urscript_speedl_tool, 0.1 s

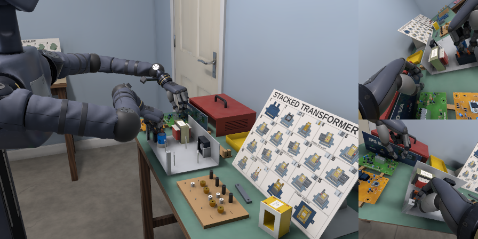R -106 519 1198, 4 97 24, 99 -7 14, 0, tips 15 42 123, 17 55 126, 7 45 63, -10 43 56, -22 42 51. L -6 485 1345, 24 94 -25, -65 34 68, 14, tips 15 -33 124, 24 -61 126, 6 -61 125, -10 -40 66, -21 -39 60. Base. Camera 1397, -1 37 93, 100 2 0

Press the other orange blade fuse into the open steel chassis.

speedl(in_tool([0.012, 0.007, -0.034, 0.00, 0.00, 0.00]), a=5) # right
rq_move(255) # right
set_thumb([0.000, 0.000, 0.000]) # right
set_index([0.000, 0.000, 0.000]) # right
set_middle([0.000, 0.000, 0.000]) # right
set_ring([0.000, 0.000, 0.000]) # right
set_little([0.000, 0.000, 0.000]) # right
speedl(in_tool([0.000, 0.000, 0.000, 0.00, 0.00, 0.00]), a=5) # left
rq_move(219) # left
set_thumb([0.000, 0.000, 0.000]) # left
set_index([0.000, 0.000, 0.000]) # left
set_middle([0.000, 0.000, 0.000]) # left
set_ring([0.000, 0.000, 0.000]) # left
set_little([0.000, 0.000, 0.000]) # left
set_base([0.000, 0.000, 0.00])
